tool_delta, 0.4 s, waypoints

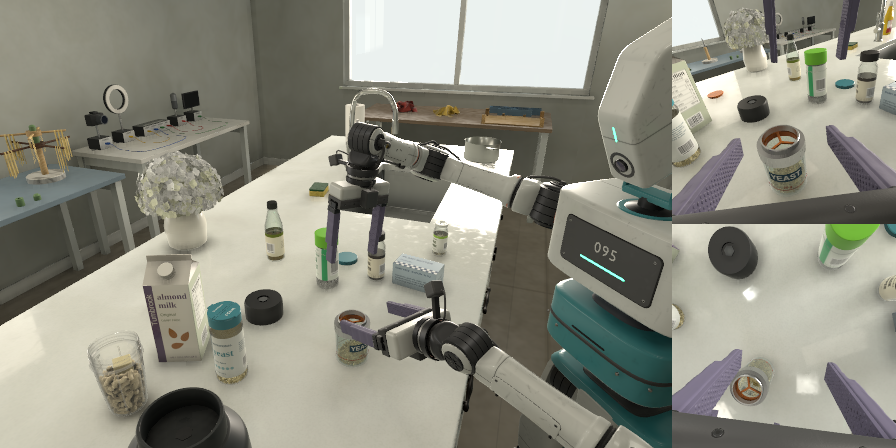R 31 484 917, -11 99 -4, 82 11 56, 105. L 61 552 764, -52 34 79, 83 0 55, 106. Base. Camera 686, -1 41 91, 100 1 0

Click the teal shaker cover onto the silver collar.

R563535475508503468497 L519532459511500496500 B500500500
